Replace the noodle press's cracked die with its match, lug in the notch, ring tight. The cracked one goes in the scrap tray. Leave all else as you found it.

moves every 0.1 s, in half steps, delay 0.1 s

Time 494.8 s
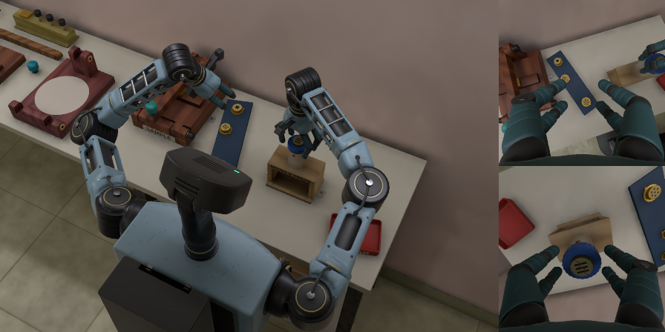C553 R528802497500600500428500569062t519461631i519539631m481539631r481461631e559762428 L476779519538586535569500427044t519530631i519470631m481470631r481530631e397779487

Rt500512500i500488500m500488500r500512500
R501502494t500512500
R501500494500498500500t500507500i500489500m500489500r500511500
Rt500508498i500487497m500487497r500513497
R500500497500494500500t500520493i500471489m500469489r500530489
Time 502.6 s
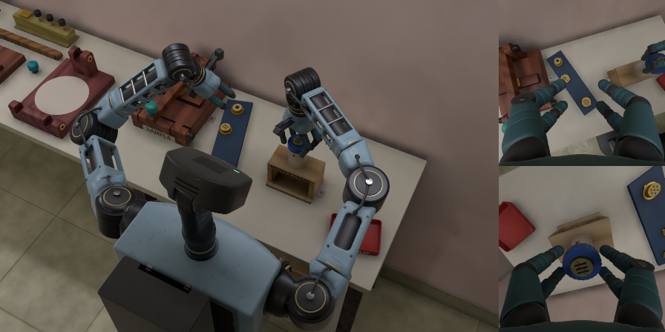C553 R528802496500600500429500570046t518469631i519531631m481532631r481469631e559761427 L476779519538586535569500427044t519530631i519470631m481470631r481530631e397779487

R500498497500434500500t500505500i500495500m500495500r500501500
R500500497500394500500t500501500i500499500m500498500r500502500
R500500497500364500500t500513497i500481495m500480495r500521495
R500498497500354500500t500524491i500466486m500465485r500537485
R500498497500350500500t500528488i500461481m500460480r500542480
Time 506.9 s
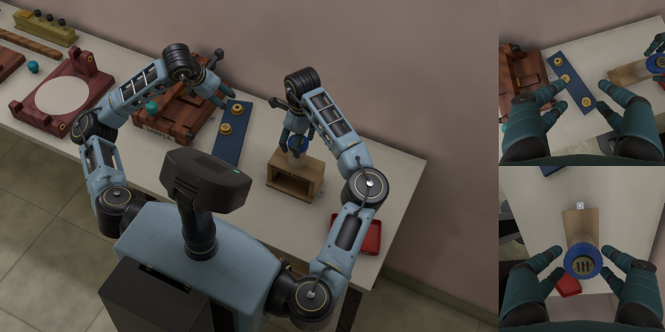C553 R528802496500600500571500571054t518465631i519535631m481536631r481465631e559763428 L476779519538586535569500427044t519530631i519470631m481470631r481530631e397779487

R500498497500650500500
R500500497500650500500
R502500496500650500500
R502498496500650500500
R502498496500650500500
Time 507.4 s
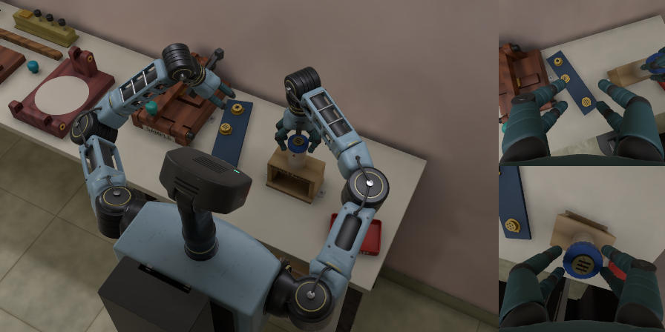C553 R528802496500600500595500468054t518465631i519535631m481536631r481465631e559762428 L476779519538586535569500427044t519530631i519470631m481470631r481530631e397779487

R500498497500650500500
R500500497500650500500
R500500497500652500500
R500498497500652500500
R500498497500650500500
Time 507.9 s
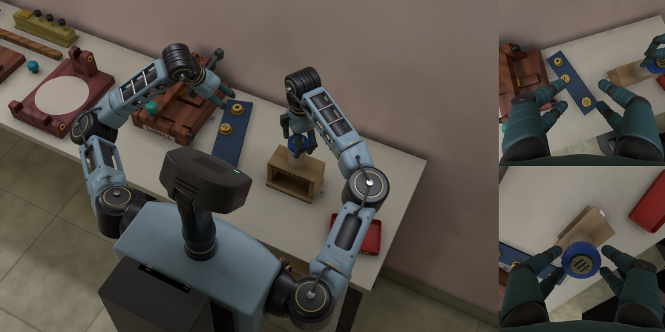C553 R528802496500600500512500401054t518465631i519535631m481536631r481465631e559762427 L476779519538586535569500427044t519530631i519470631m481470631r481530631e397779487

R500498497500650500500e497506503
R500500497500650500500
R500500497500650500500
R502500496500650500500
R502498496500650500500
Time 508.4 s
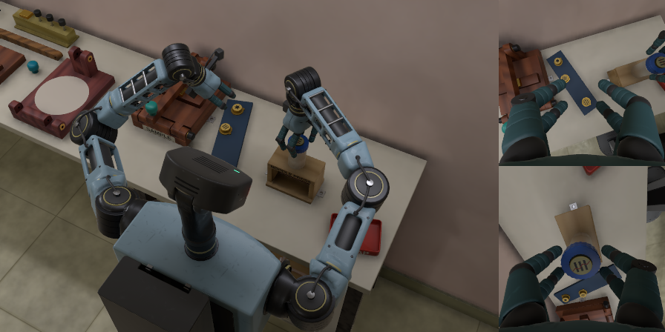C553 R528802496500600500416500445054t518465631i519535631m481536631r481465631e559762428 L476779519538586535569500427044t519530631i519470631m481470631r481530631e397779487

R502498496500650500500
R500498497500650500500
R500500497500646500500
R500500497500638500500
R502500496500608500500
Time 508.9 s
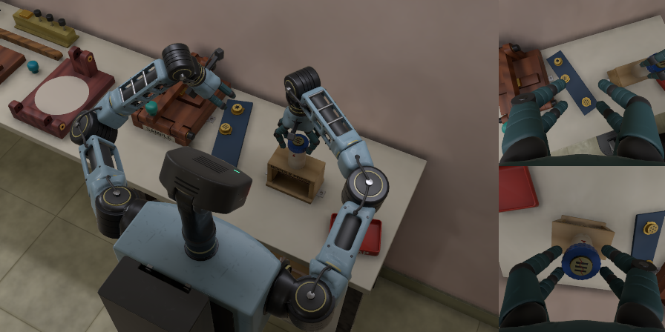C553 R528802496500600500413500549054t518465631i519535631m481536631r481465631e558761428 L476779519538586535569500427044t519530631i519470631m481470631r481530631e397779487

R502498496501564502500
hold
hold
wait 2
Rt500510500i500490500m500490500r500510500
R500500497500496500500t500509499i500487498m500487498r500513498
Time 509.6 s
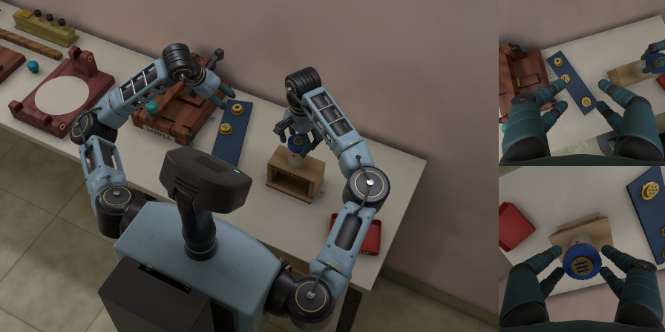C553 R528802496500600500430500571054t518465631i519535631m481535631r481465631e559761427 L476779519538586535569500427044t519530631i519470631m481470631r481530631e397779487

R500500497500488500500t500503500i500496500m500496500r500504500
R500498497500472500500t500501500i500498500m500498500r500502500
R500498497500434500500t500514497i500480495m500478494r500522494
R500498497502392499500t500527491i500462484m500460483r500540483
R499498496502364499500t500532485i500455474m500453473r500548473
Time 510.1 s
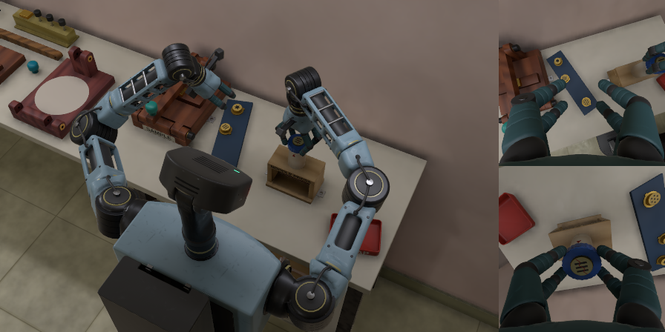C553 R528802496500600500415500552037t518473631i519526631m481528631r481472631e559761427 L476779519538586535569500427044t519530631i519470631m481470631r481530631e397779487

R499498496500354500500t500529488i500459478m500457477r500544477
R499498496499350498500t500525490i500463482m500461481r500539481
R499498496499350498500t499522492i500466485m500464484r500536484
R499498496500348500500t499520493i500468486m500466485r500534485
R499498496500350500500i500470488m500468487r500533487
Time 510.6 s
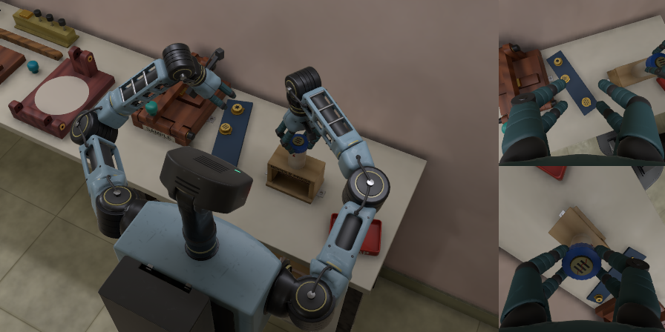C553 R528802496500600500414500449035t520475630i519525630m481527631r481472631e559762427 L476779519538586535569500427044t519530631i519470631m481470631r481530631e397779487

R497498497500350500500t499519494i500471488m500469487r500532487
R497498497502350499500m500469488
R496498495500348500500r500531488
R496498495500348500500t499519494m500470488
R496498495500348500500
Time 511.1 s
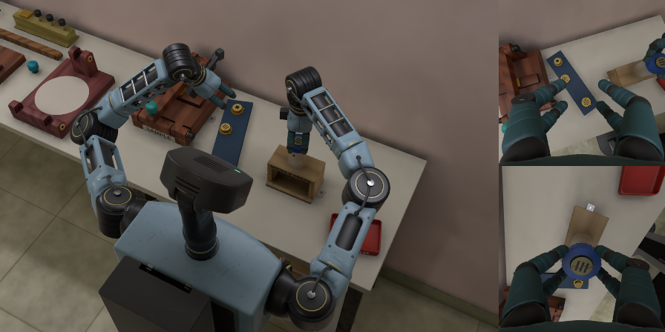C553 R528802496500600500508500400035t520474630i519526630m481527631r481472631e559762428 L476779519538586535569500427044t519530631i519470631m481470631r481530631e397779487

R496498495500350500500i501472489
R498498494500350500500
R498498494500350500500
R496498493500348500500
R496498493500348500500
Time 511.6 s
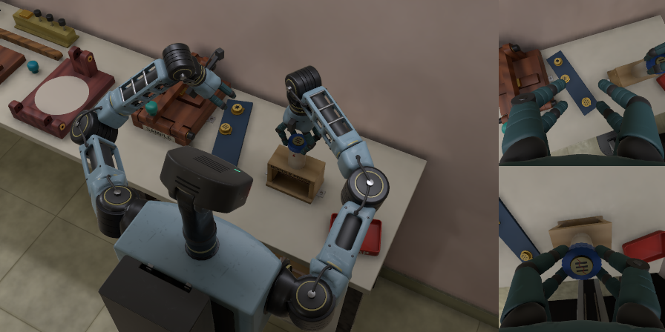C553 R528801497500600500593500463035t519474630i519526630m481527631r481473631e558763428 L476779519538586535569500427044t519530631i519470631m481470631r481530631e397779487

R496498493500348500500
R498498494500350500500
R499498493500350500500
R499498493500350500500
R501496494500350500500
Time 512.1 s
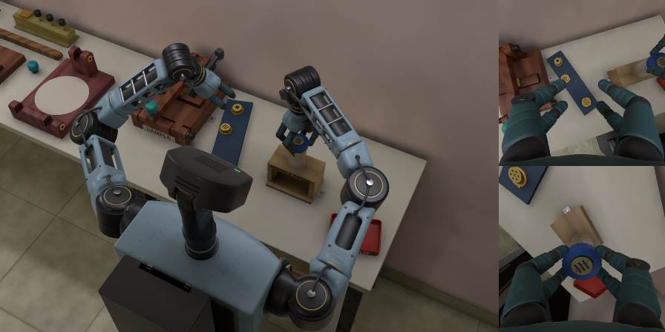C553 R528801497501600500574499568035t519475630i519526630m481527631r481473631e558763428 L476779519538586535569500427044t519530631i519470631m481470631r481530631e397779487

R501496494498350501500t499517494i501471488m501470488r501530488
R501492494498358501500i501471489m501470488r501530488
R501492494500374500500
R501490494500414500500t499518495i501471489m501469488r501531488
Rt499519494i501470488m501468487r501532487
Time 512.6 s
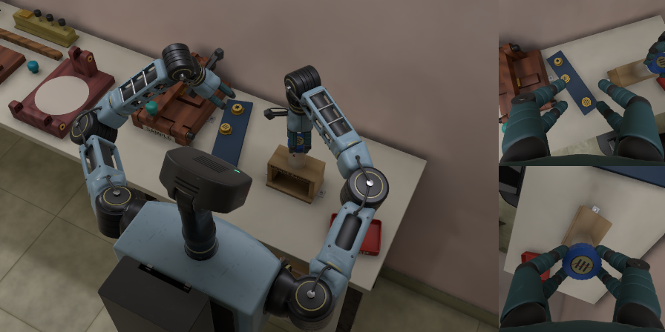C553 R528800496500600500480500598035t519475630i519526630m481527631r481473631e558763428 L476779519538586535569500427044t519530631i519470631m481470631r481530631e397779487

R500494497i501470488m501468487r501532487
Ri501470488m501468487r501532487
Rt499513497i501478493m501477492r501524492
Rt499512497i501479493m502478493r501522493
Ri502479493m502478493r502523493
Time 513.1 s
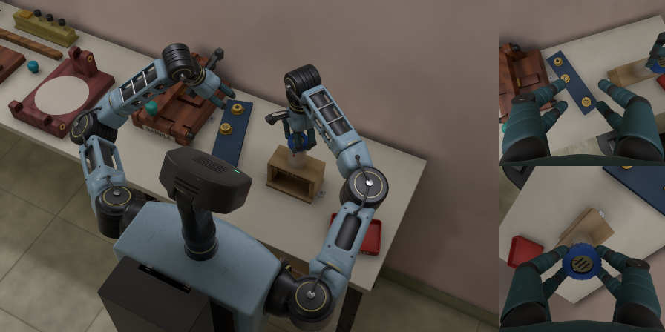C553 R528800496500600500469500595036t519474630i519526630m481528631r481472631e558762428 L476779519538586535569500427044t519530631i519470631m481470631r481530631e397779487

Ri502479494m502477493r502523493
R500492497t499513496i502479493m502477492r502524492 L506500495
R500480497i502478493m502477493r502524492 L518500490501502502500
R502464496i502478493m502477493r502524492 L537502482501504502500
R505448493i502478493m502476492r502524492 L563504473500506500500
R518438485506506498500t500514497i502478493m502476492r502525492 L585508465500508500500
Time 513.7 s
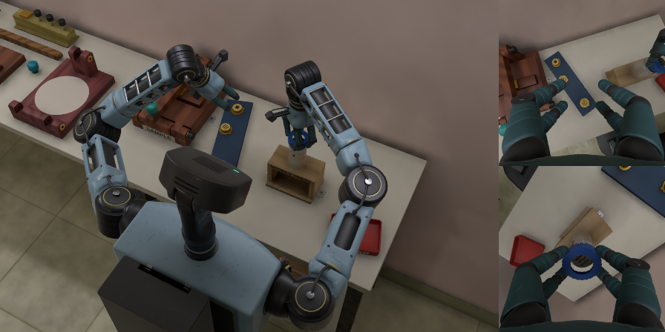C553 R528795496500600500469500595036t519474630i519526631m481528631r481472631e557760428 L481779517538586535567500426044t519530631i519470631m481470631r481530631e401779489

R542436473512516495500i502477493m502476492r502525492e537460466 L600510458500508500500
R569438458518526493500i502477493m502476492r502525492 L608512454500508500500
R590442446522534492500i502478492m502476492r502524491 L611510452500510500500
R601444439525538492500t499513496i502479493m502477492r502524492 L611510452502510499500
R602444438525540492500t499514496i502476492m502475491r502526491 L609512453502510499500
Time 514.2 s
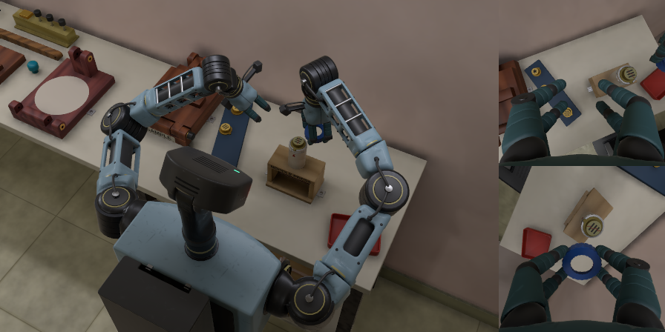C553 R542782488506599512487489598036t519474630i519526631m481528631r481472631e570753417 L504782509540586532562500422044t519530631i519470631m481470631r481530631e420778492

R604446437526542494500t499516495i502474490m502472490r502528490 L608512454502508499500
R602444438527542495500t499518494i502471489m502470488r502530488 L609512456500510497500
R602446438529540497500i502472489m502470488r502530488 L599518459500508497500
R603444440529540497500t499517495i502472489m502471489r502530489 L583532465500508497500
R599448441527538498500t499514496i502476491m502474491r502525491 L559542474
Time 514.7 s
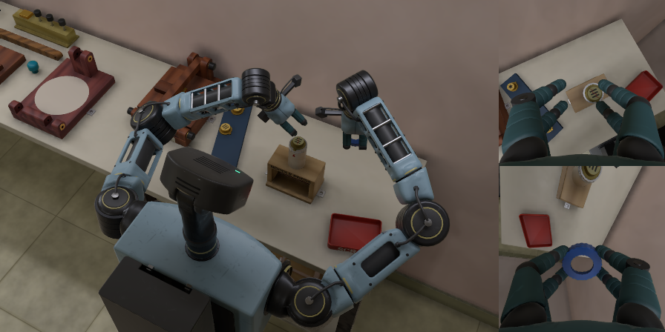C553 R565770476516594530515468593035t519474630i519526631m481528631r481473631e585752397 L526786500542586530558500418044t519530631i519470631m481470631r481530631e437777491

R589452447526534499500t499512497i502479493m502478493r502522493 L534550485e522530492
R571460457521526500500t499511498i502481494m502479494r502521494 L513548494
R550470469516518500500i502481494m502479494r502521494 L502542496
R529482481510512499500t499512497i502481494m502479493r502521493 L496530498
Ri502481494m502479494r502521493
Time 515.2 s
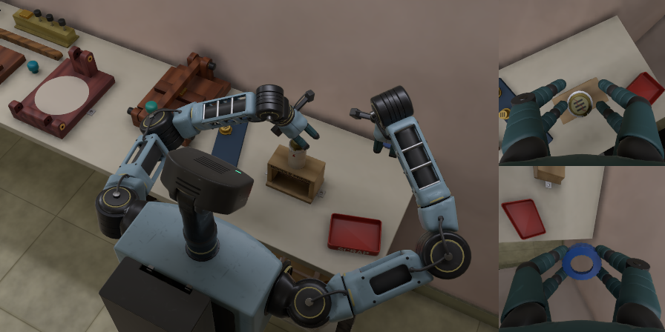C553 R580762468522589540532455583036t518474631i519526631m481528631r481472631e590753384 L531795498543586529557500418044t519530631i519470631m481470631r481530631e439782490

R502496496i502481494m502480494r502521493 L497506500
R499498498t500511497i502481494m502480494r502521493
Ri502482494m502480494r502521494
Ri502482494m502480494r502521494
Rt499511497i502481494m502480494r502521493
Ri502481494m502480494r502521493
R494498499i502481494m502480494r502521493 L496498501
R493498501i502481494m502479494r502521493 L494498502
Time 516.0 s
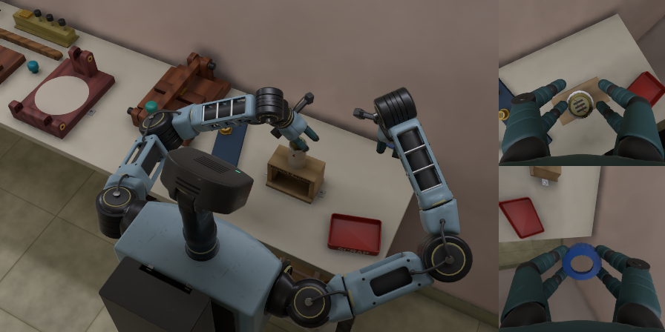C553 R581762468522589541533454582036t519474631i519526631m481528631r481472631e590753384 L531796498543586529557500418044t519530631i519470631m481470631r481530631e439782490

Rt499512497i502481494m502479494r502521493
Ri502481494m502479494r502522493
Ri502481494m502479494r502522493
Ri502481494m502479494r502521493
Ri502481494m502479494r502521494
Ri502481494m502479494r502521494 L496500498t500497500i500503500m500503500r500497500
Ri502481494m502479494r502521493 L497502500t500493500i500507500m500507500r500493500
Ri502481494m502479494r502521493 L497504500t500489498i500517496m500517496r500483496
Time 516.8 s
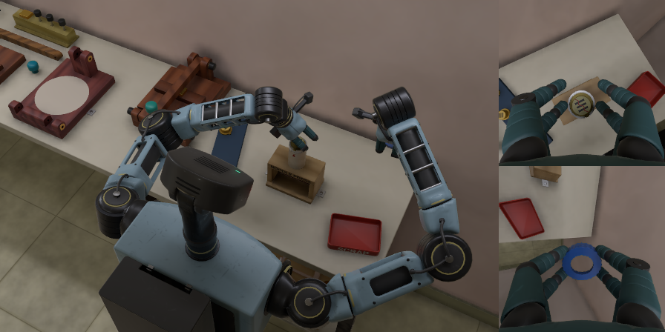C553 R580762468522589541533454582036t518474631i519526631m481528631r481472631e590753384 L531796498543585529557500418039t519528631i519472631m481472631r481528631e438783490

Ri502481494m502479494r502521493 L497504500t500495500i500504500m500504500r500496500
Ri502481494m502479494r502521494 Lt500496501i500503501m500503501r500497501
Ri502481494m502479494r502521494 Lt500498501i500500502m500497501r500503501
Ri502481494m502479494r502521493 Lt500496498i500507498m500508498r500492498
Ri502481494m502479494r502521493 Lt500485493i500525489m500526489r500474489
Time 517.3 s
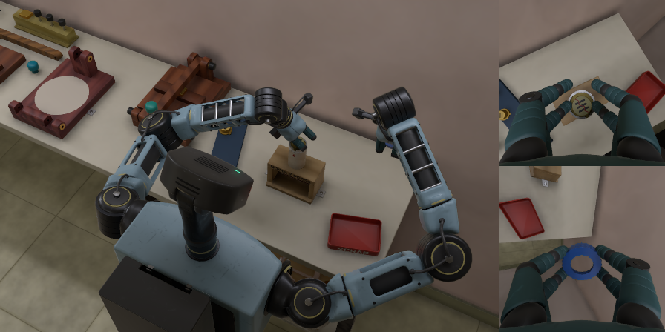C553 R580762468522589541533454582036t518474631i519526631m481528631r481472631e590753384 L531797498543586529557500418022t519519630i519481631m481478631r481522631e438783490

Ri502481494m502479494r502521493 Lt500476488i500536478m500539478r500461478
Ri502481494m502479494r502521494 Lt500482491i500527483m500535480r500464480
Ri502481494m502479494r502521494 Lt500493497i500511494m500531484r500469484
Ri502481494m502479494r502521493 Lt500511506i500482508m500501501r500499501
Ri502481494m502479494r502521493 Lt500512506i500482508
Ri502481494m502479494r502521493 Lm500502501r500497501
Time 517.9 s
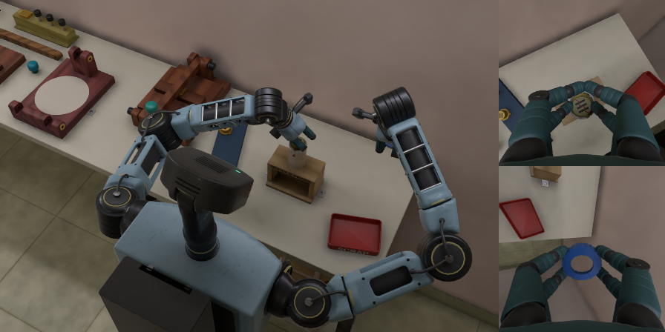C553 R580762468522589541533454582036t518474631i519526631m481528631r481472631e590753384 L531797498543585529557500418004t519513629i519493627m481479631r481521631e438783490

Ri502481494m502479494r502521494 L497498500t500504501
Ri502481494m502479494r502521494 L498492501m500504500r500495500
Ri502481494m502479494r502521493 L498486501i500499500m500505500
Ri502481494m502479494r502521493 L499474498r500494499
Ri502481494m502479494r502521493 L497464497t500499500i500501500m500506499
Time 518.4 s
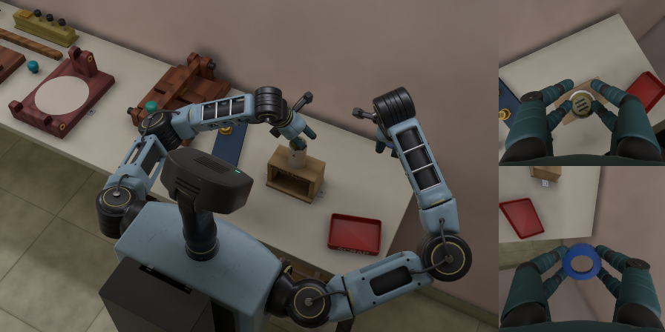C553 R581762468522589541533454582036t518474631i519526631m481528631r481472631e590753384 L531796499543586529557500418023t519520631i519481631m481479632r481521632e439782490

Ri502481494m502479494r502521493 L497464497r500493498
Ri502481494m502479494r502521493 L497470497m500507498
Ri502481494m502479494r502521494 L499482498
Ri502481494m502479494r502521494 L497490500m500508497r500492497
Ri502481494m502479494r502521493
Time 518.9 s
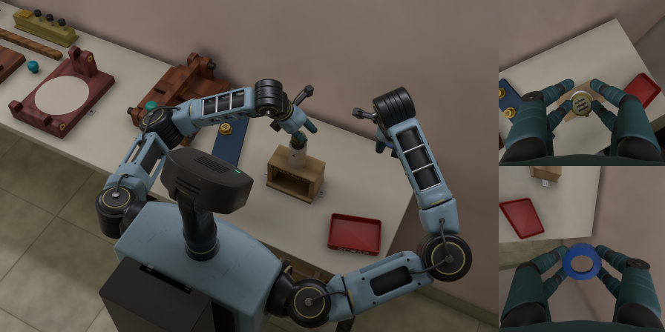C553 R580762468522589541533454582036t518474631i519526631m481528631r481472631e590753384 L531790498543586529557500418021t519519631i519481631m481479633r481521632e440779490

Ri502481494m502479494r502521493 Lm500509497r500491497
Ri502481494m502479494r502521493
Ri502481494m502479494r502521493 Lm500509496r500491497
Ri502481494m502479494r502521493 L501498494500502500500m500510496
Ri502481494m502479494r502521493 L508498485500504500500r500490497
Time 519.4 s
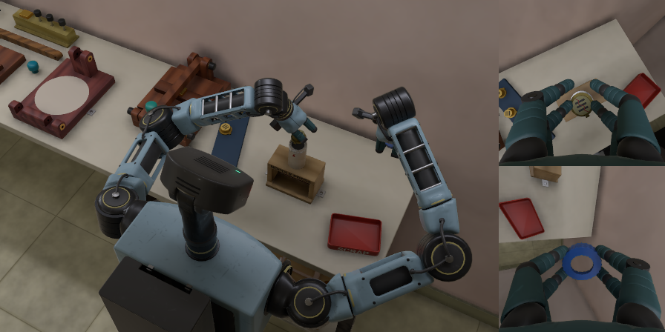C553 R580762468522589541533454582036t518474631i519526631m481528631r481472631e590753384 L531790498543586529556500417021t519519631i519482631m481479631r481521632e440779490

Ri502481494m502479494r502521493 L522500471500508500500m500511496
Ri502481494m502479494r502521493 L541504450500512503500r500489496
Ri502481494m502479494r502521493 L556512430500518503500
Ri502481494m502479494r502521493 L570526415498522501500m500511497
Ri502481494m502479494r502521493 L573542410500522500500m500512497r500488496
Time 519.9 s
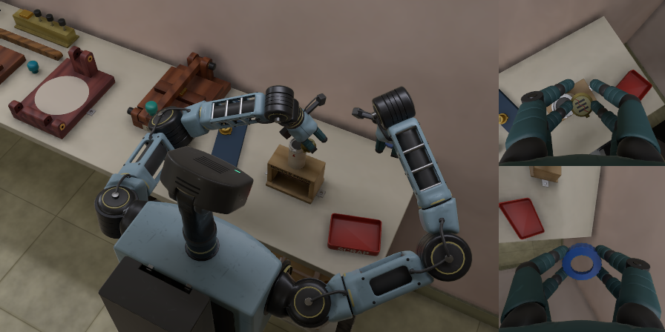C553 R580762468522589541533454582036t518474631i519526631m481528631r481472631e590753384 L540792487544586525548500412021t519519631i519482631m481479631r481521631e448778487

Ri502481494m502479494r502521493 L572558411500522500500e561528467
Ri502481494m502479494r502521493 L569572414500522500500m500513496
Ri502481494m502479494r502521493 L565582419499520498500r500487496
Ri502481494m502479494r502521493 L562588422499520498500
Ri502481494m502479494r502521493 L559590424500520497500m500514496
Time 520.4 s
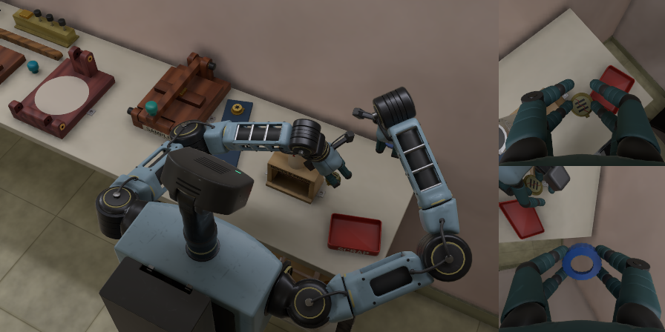C553 R581762468522589540533454582036t518474631i519526631m481528631r481472631e590753384 L556807470547587517534500406021t519519631i519482631m481479631r481521631e460784480

Ri502481494m502479494r502521493 L559592424500520497500r500486496
Ri502481494m502479494r502521493 L559592424500520497500
Ri502481494m502479494r502521493 L554590431500518497500m500515495r500485495
Ri502481494m502479494r502521493 L543588443500514497500
Ri502481494m502479494r502521493 L529582460500510497500
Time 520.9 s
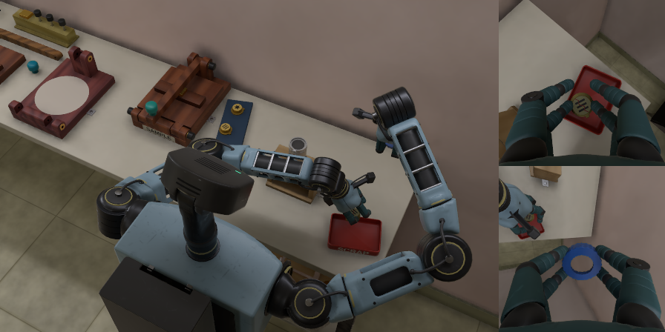C553 R581762468522589541533454582036t518474631i519526631m481528631r481472631e590753384 L569827454550586511521501402021t519519631i519482631m481480631r481521631e469791471

Ri502481494m502479494r502521493 L515574477m500516495r500484495
Ri502481494m502479494r502521493 L505562491
Ri502481494m502479494r502521493 L500548497
Ri502481494m502479494r502521493 L497534497r500483494
Ri502481494m502479494r502521493 L497518497m500517494
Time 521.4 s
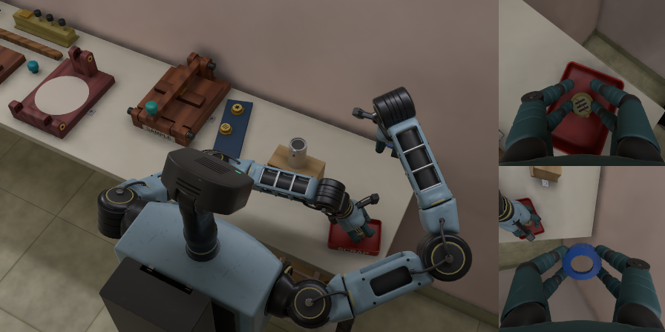C553 R580762468522589541533454582036t518474631i519526631m481528631r481472631e590753384 L571840452551586510519500402021t519519631i519482631m481480632r481521632e470796467

Ri502481494m502479494r502521493
Ri502481494m502479494r502521493 L497502500r500482494
Ri502481494m502479494r502521493 Lm500518494
Ri502481494m502479494r502521493
Ri502481494m502479494r502521493 Lt500504500i500496500m500514494r500485494
Ri502481494m503479494r502521493 Lt500512500i500488500m500505496r500494496
Ri502481494m503479494r502521493 Lm500503496r500496496
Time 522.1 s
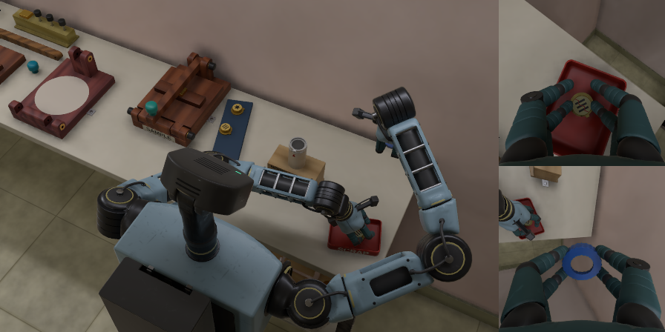C553 R580762468522589541533454582036t518474631i519526631m481528631r481472631e590753384 L572841451551586510519500402029t519523631i519478631m481479631r481521631e470796467

Ri502481494m503479494r502521493 Lm500502497r500498497
Ri503481494m503479494r502521493 Lm500501498r500499498
Ri503481494m503479494r502521493 Lm500499499r500501499
Ri503481494m503479494r502521493 Lm500498500r500502500
Ri503481494m503479494r502521493 Lm500496501r500503500
Ri503481494m503479494r503521493 L497496500m500494502r500505501
Ri503481494m503479494r503521493 L497488500m500494502r500506502e500502497
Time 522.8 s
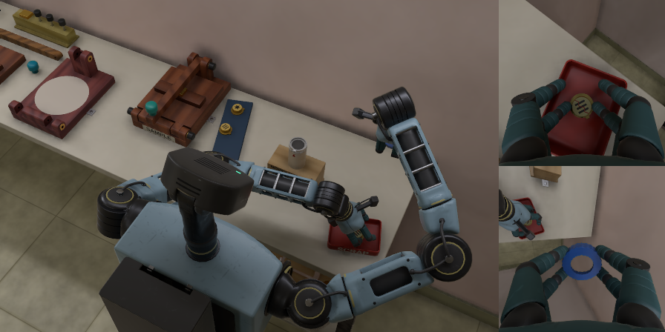C553 R580762468522589541533454582036t518474631i519526631m481528631r481472631e590753384 L571841452551586510519500402045t519531631i519470631m481475629r481525629e470797467

Ri503481494m503479494r503521493 L497476500m500495502r500506502
Ri503481494m503479494r503521493 L496458498m500497501
Ri503481494m503479494r503521493 L493442501
Ri503481494m503479494r503521493 L477428506498494501500
Ri503481494m503479494r503521493 L459420513495488504500
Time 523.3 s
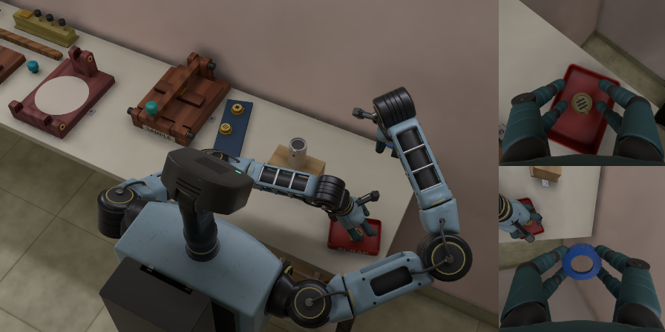C553 R581762468522589541533454582036t518474631i519526631m481528631r481472631e590753384 L570832452550586510519500402045t519531631i519470631m481470631r481530631e470794469

Ri503481494m503479494r503521493 L434418521495478507500
Ri503481494m503479494r503521493 L415420529494472508500
Ri503481494m503479494r503521493 L402424535492466509500e457486542
Ri503481494m503479494r503521493 L396426538493464511500
Ri503481494m503479494r503521493 L395426536495464509500
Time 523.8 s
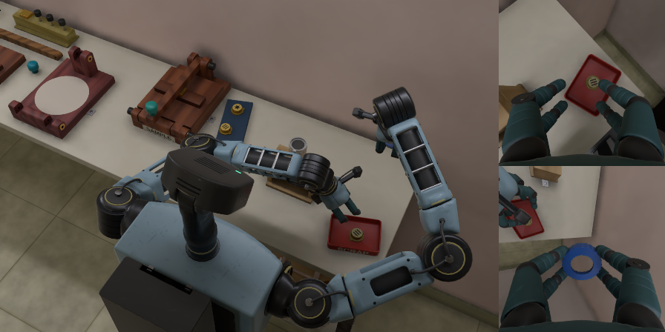C553 R580762468522589541533454582036t518474631i519526631m481528631r481472631e590753384 L553815458544589515539497408045t519531631i519470631m481470631r481530631e462789478

Ri503481494m503479494r503521493 L393428537495462509500
Ri503481494m503479494r503521493 L391434541495462509500e445462541
Ri503481494m503479494r503521493 L389444545496460511500e432438546
Ri503481494m503479494r503521493 L389454548498460510500e419422547
Ri503481494m503479494r503521493e499496498 L391466547499460508500e414414541
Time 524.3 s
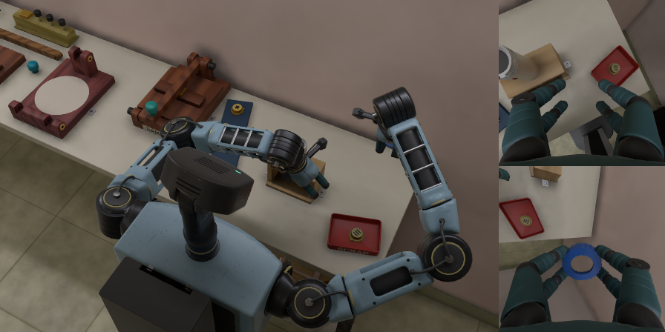C553 R580762468522589541533454582036t518474631i519526631m481528631r481472631e590753384 L530802467534591523562497422045t519531631i519470631m481470631r481530631e449780487

Ri503481494m503479494r503521493 L407476541498464507500e418424530
Ri503481494m503479494r503521493 L426488533499472506500e436440517
Ri503481494m503479494r503521493 L444494526498478504500e451462510
Ri503481494m503479494r503521493 L455498522500482503500
Ri503481494m503479494r503521493 L450502531500480503500
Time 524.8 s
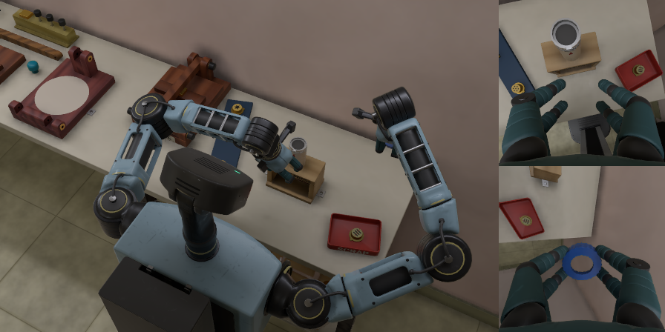C553 R580762468522589541533454582036t518474631i519526631m481528631r481472631e590753384 L515799474526592529577498436045t519531631i519470631m481470631r481530631e434768491

Ri503481494m503479494r503521493 L436506545501474504500e444496508
Ri503481494m503479494r503521493 L423514567501466504500e423490507
Ri503481494m503479494r503521493 L419522584503462503500e417494504
Ri503481494m503479494r503521493 L425530597504462502500e422502500
Ri503481494m503479494r503521493 L435538604504464502500
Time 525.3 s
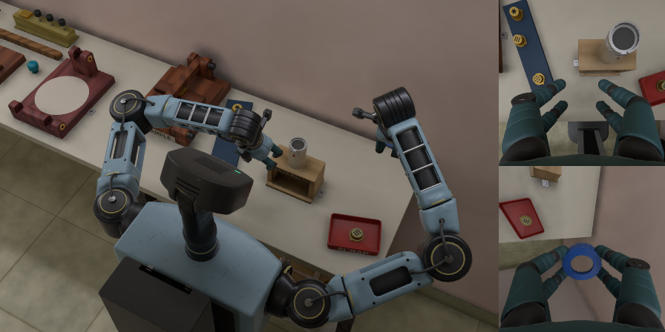C553 R580762468522589541533454582036t518474631i519526631m481528631r481472631e590753384 L500803489517592535590500456045t519531631i519470631m481470631r481530631e419767492

Ri503481494m503479494r503521493 L444542607504466502500
Ri503481494m503479494r503521493 L452546611506468501500
Ri503481494m503479494r503521493 L453546612507468499500
Ri503481494m503479494r503521493 L454548614508470501500
Ri503481494m503479494r503521493 L456548612508470501500
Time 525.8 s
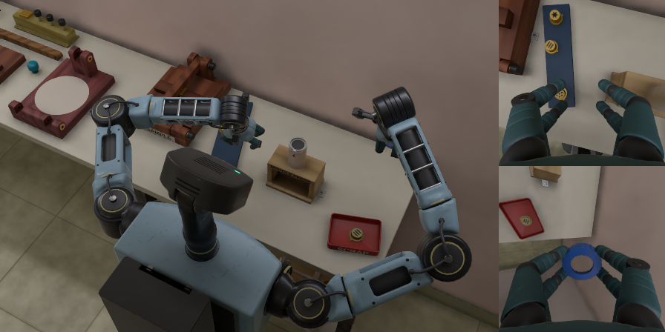C553 R580762468522589541533454582036t518474631i519526631m481528631r481472631e590753384 L489813513507591540598502479045t519531631i519470631m481470631r481530631e409772491

Ri503481494m503479494r503521493 L456548612509470498500
Ri503481494m503479494r503521493 L456548612510470497500
Ri503481494m503479494r503521493 L456546612510470497500
Ri503481494m503479494r503521493 L459544607512472498500
Ri503481494m503479494r503521493 L464540598512474498500
